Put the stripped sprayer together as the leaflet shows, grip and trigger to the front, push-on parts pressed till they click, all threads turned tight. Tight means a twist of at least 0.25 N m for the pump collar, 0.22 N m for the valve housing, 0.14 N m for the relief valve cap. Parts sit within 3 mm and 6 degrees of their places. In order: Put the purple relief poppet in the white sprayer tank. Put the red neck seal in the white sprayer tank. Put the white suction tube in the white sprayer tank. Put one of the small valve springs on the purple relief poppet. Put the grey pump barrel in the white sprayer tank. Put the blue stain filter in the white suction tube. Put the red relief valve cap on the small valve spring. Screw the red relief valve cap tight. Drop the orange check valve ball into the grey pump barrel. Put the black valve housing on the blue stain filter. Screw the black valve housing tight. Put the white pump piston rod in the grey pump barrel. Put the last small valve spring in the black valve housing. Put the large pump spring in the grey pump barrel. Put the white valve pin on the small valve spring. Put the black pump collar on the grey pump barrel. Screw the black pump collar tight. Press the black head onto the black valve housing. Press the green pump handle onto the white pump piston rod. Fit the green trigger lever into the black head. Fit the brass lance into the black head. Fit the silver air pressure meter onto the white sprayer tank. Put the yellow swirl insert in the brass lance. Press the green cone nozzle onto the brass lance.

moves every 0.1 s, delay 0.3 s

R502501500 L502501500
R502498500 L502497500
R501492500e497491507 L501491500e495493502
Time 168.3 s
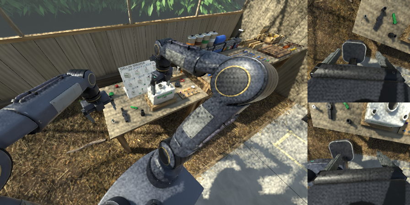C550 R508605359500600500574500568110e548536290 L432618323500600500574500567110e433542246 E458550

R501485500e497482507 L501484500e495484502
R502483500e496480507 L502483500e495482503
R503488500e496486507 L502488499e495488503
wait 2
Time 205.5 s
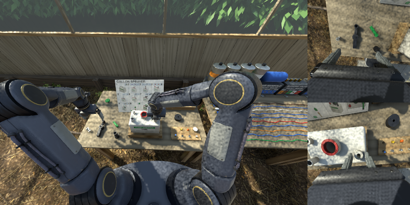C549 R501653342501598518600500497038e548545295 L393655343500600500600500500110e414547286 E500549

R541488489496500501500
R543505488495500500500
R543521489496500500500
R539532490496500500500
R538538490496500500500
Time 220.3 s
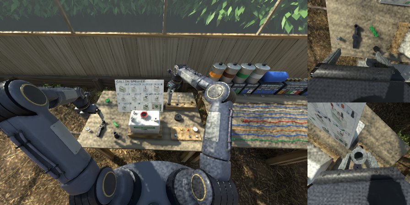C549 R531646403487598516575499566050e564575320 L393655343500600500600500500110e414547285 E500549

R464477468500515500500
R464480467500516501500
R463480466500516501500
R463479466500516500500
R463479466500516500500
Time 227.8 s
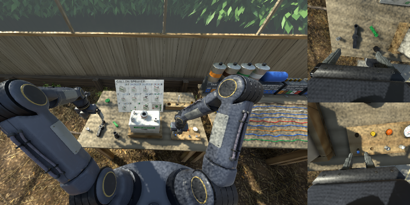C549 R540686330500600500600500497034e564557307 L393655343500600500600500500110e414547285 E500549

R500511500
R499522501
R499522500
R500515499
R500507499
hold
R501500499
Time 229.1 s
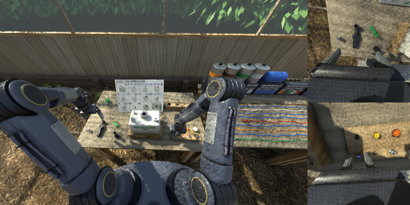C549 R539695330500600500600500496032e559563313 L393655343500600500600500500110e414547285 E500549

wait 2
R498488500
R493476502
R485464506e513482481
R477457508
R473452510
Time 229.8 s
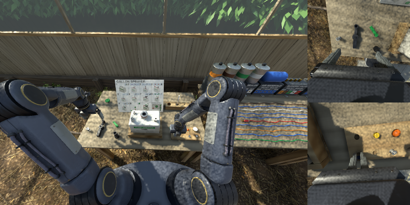C549 R539694330500600500600500497010e560562312 L393655343500600500600500500110e414547285 E500549

R471452510
R471453511
R471453511
R472454510
R471455511
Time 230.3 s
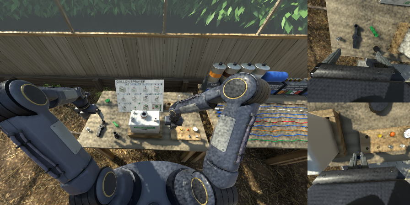C549 R527672335501600500600499497010e563552302 L393655343500600500600500500110e414547286 E500549

R467461513
R464470513
R468486512
R477500509
R487504505
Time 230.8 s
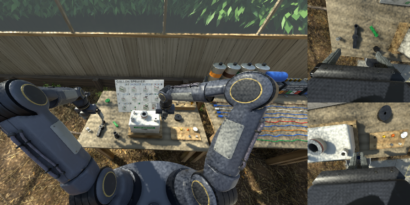C549 R512649341501600500600499496010e559547296 L393655343500600500600500500110e414547286 E500549

R495502501
hold
R501500499
R501500500
hold
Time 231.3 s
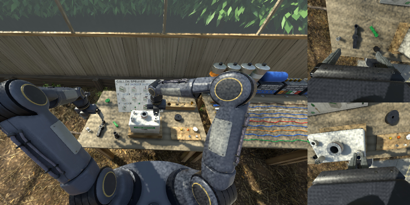C549 R501646346501600500600499496010e552549300 L393655343500600500600500500110e414547285 E500549

hold
hold
R501501495500500501500
R501503492
R501504490
R501503491
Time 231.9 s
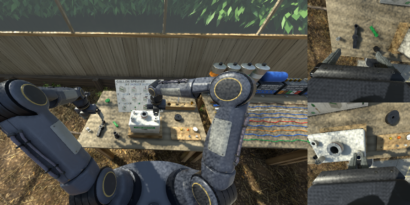C549 R500646346500600500600500496010e552549300 L393655343500600500600500500110e414547286 E500549

R501503494
R501503497
R501504499
R501505499
R501504499
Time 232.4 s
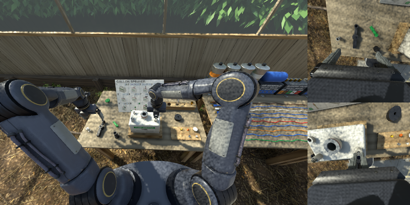C549 R501648342500600500600500496010e552548299 L393655343500600500600500500110e414547286 E500549

hold
hold
hold
R500504499
R500508499500500500512
R501506499
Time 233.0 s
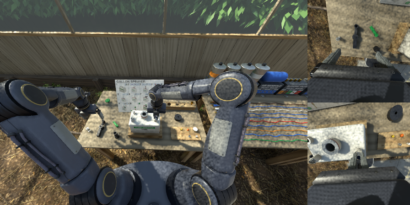C549 R501650342500600500600500496010e552549300 L393655343500600500600500500110e414547286 E500549

hold
hold
hold
hold
hold
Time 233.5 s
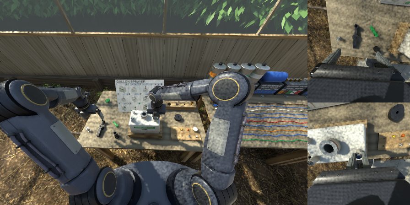C549 R501653342500600500600500497022e551550301 L393655343500600500600500500110e414547286 E500549

hold
R510487499e512497495 L494481511504502500460
R521476499 L488462523508503500460
R536475500 L486453528510503500460
R548481500500499500500 L486454529510503500460
R555484500 L485453530510504500464
R555486500500499500500 L486457527509503500500
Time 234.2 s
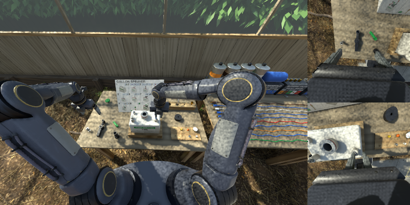C549 R506646342500600500600500497022e556548298 L389645350500600507600500497096e414546283 E500549

R554487500500499500500 L491474516
R554487499 L498491505502501500500
R554487499
R555487500500499500500
R555487500
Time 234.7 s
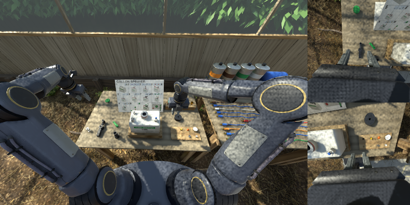C549 R534639343499600500600501498022e570543285 L383626362501598520600500493053e412546282 E500549

R554488500
R555487500
R554487500500499499500
R553487500
R550488500
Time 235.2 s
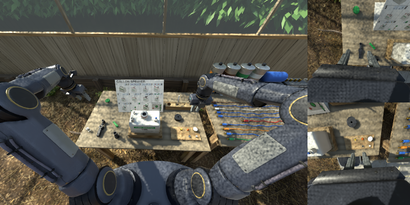C549 R563632343499600500600501499022e578541274 L383626362501598521600500492053e412546281 E500549

R531493499
R513497499500500500500
hold
hold
hold
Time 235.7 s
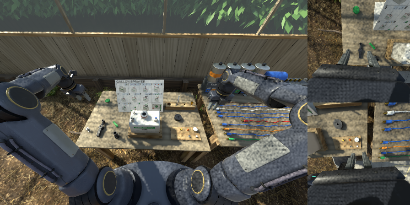C549 R585627343499600500600501500022e581542270 L383626362501598521600500492053e412546281 E500549

hold
hold
L499499499
hold
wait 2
B499501498
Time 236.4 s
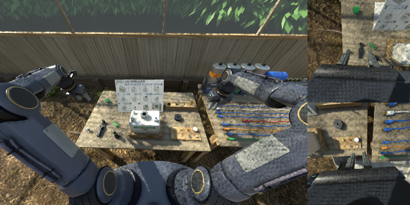C549 R585627344499600500600501500022e581542270 L383626362501598521600500492053e412546281 E500549

B498502494
R499499499 B496505488
B493508480
L501499498 B490511473
B487513466
B486515461
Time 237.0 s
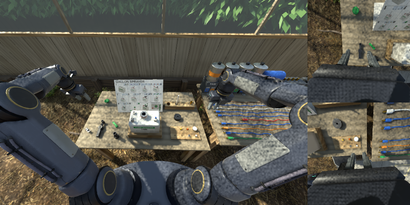C549 R585627343500600500600500500022e581542269 L382626362501598521600500492053e412546281 E500549

B485518455
B483521449
B480524441
B477525435
B476527432
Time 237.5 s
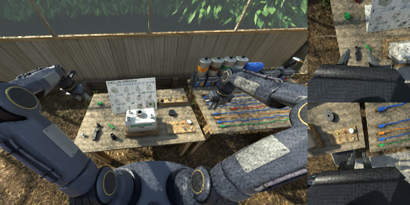C549 R585627343500600500600500500022e581542270 L383626362501598521600500492053e412546281 E500549

B476529429
B476531426
B475532422
R503501497 B474533420
B473535416
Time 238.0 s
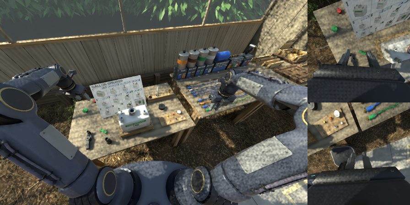C549 R588627341500600500600500500022e584541265 L385626360502598521600500492053e416545276 E500549

B473535416
B473536415
B472536412
B471536411
B472535415
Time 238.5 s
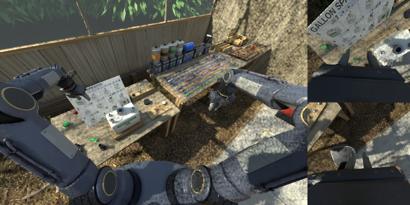C549 R587627342500600500600500500022e583541267 L384626361501598521600500492053e415545278 E500549

B472536413
B473534417
B473534417
B474532421
B474532422
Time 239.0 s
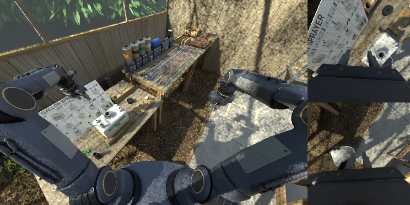C549 R587627342500600500600500500022e583541267 L384626361501598521600500492053e415545278 E500549

B475529428
B477527432
B479525438
B482524443
B483521448
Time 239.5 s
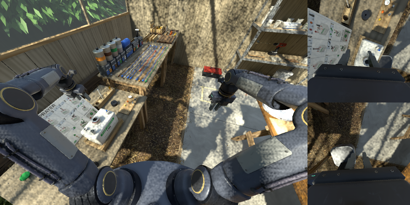C549 R586627343499600501600501500022e580541269 L383624362501598522600501492053e412545281 E500549

B484519453
B486516459
B488514465
B490511473
B492508479
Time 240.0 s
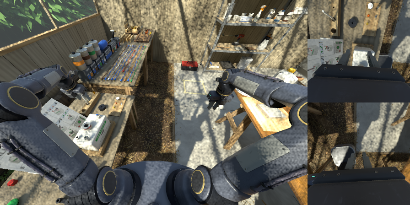C549 R585627344499600500600501500022e581542270 L383626363501598521600500492053e412546282 E500549

B495505486
B498503493
hold
hold
hold
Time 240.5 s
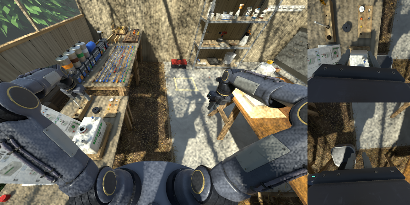C549 R585627344499600500600501500022e581542270 L383626363501598521600500492053e412546282 E500549

hold
L486499480500495500500
L471500462500490500500
L463500452500488500500
L465500453500488500500
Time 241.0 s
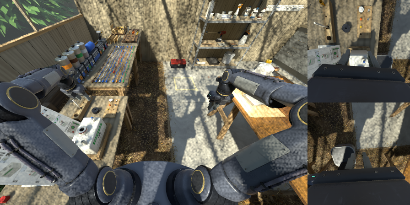C549 R585627344499600500600501500022e581542270 L383626362501598521600500492053e412546281 E500549

L465500453500488500500
L465500453500488500500
L465500453500488500500
L465500453500488500500
L465500453500488500500
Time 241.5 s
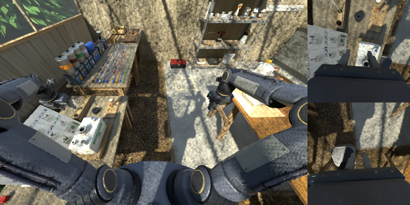C549 R585627344499600500600501500022e581542270 L365626340497598521599500513053e411542269 E500549

L465500454500488500500
L465499454500488500500
L466499453500488500500
L465500452499488500500
L466500454499488500500
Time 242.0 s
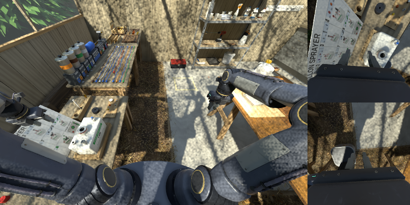C549 R585627344499600500600501500022e581542270 L347627316493598520594500534053e410541262 E500549

L465500454500488501500
L465500453500488501500
L465500452500488500500
L465500454500488500500
L465500453500488500500
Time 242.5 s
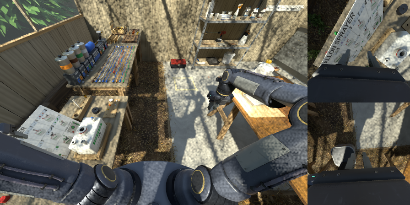C549 R585627344499600500600501500022e581542270 L328627292489598518584500554053e406543262 E500549

L466500453500488500500
L465501452500488501500
L466504454500488501500
L469515457500489500500
L472526462500490500500
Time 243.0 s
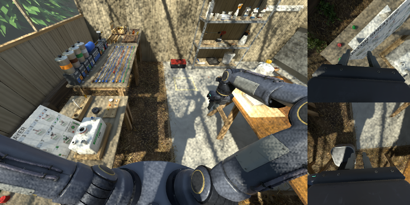C549 R585627344499600500600501500022e581542270 L310627267486598515570499571053e394552263 E500549

L477537468500492501500
L481544474500493501500
L486549481500495501500
L490553486500497501500
L495556491500498500500
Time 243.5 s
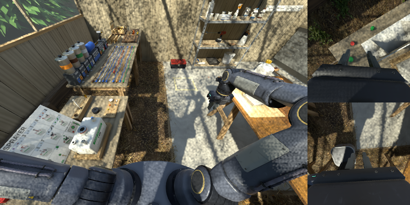C549 R585627344499600500600501500022e581542270 L294638246483598512556500583053e378567258 E500549

L498556495
L499555497500499501500
L499553497
L500547498
L500536498e493524501
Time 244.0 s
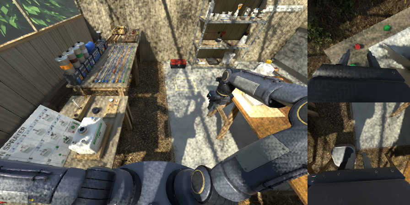C549 R585627344500600500600500500022e581542271 L289667240483598511551499586053e369583255 E500549

L500519498
L500507499
hold
L501499500
hold
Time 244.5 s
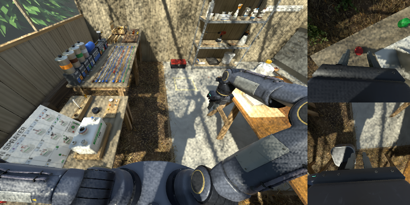C549 R585627344500600500600500500022e581542270 L288689239482598511550500587053e365596254 E500549

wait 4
L501498500
hold
hold
hold
L503511499
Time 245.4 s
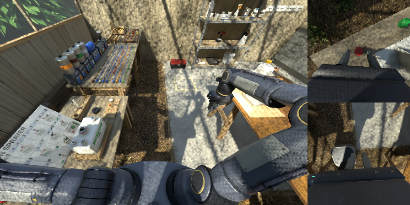C549 R585627344500600500600500500022e581542270 L288689239482598511550500587053e365596254 E500549

L504522500
L503524500
L501517499
L501509499500499500500
hold
L501499500500500500500
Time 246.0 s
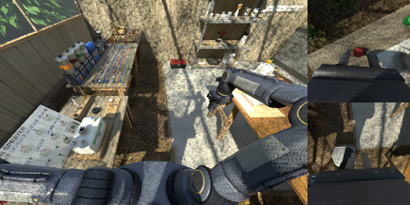C549 R585627344500600500600500500022e581542270 L289696239482598511550500587053e364600254 E500549

L501499499500500500460
L501499499500500500460
L501499499500500500460
L501499499500500500460
L501499500500500500464
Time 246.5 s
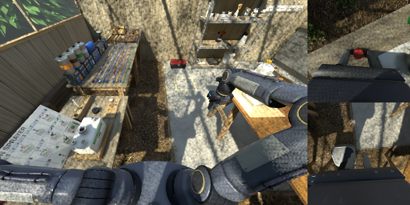C549 R585627344500600500600500500022e581542270 L289699239482598510549500587053e364602254 E500549

hold
hold
hold
L501481499
L501463500
L502448501
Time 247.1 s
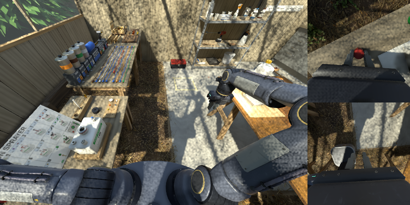C549 R585627344500600500600500500022e581542270 L289699239482598510549500587030e364602254 E500549

L503445501
L502443501
L502442501
L504441502
L506444504500501500500
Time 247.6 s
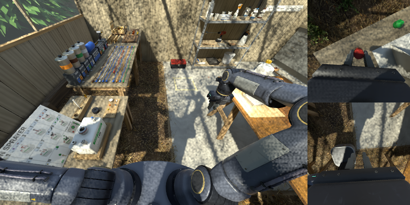C549 R585627344500600500600500500022e581542270 L289680240482598510549500587030e367589256 E500549

L510443509
L514447513500501500500
L518447517e521469510
L521450519500502499500e524471511
L525458524
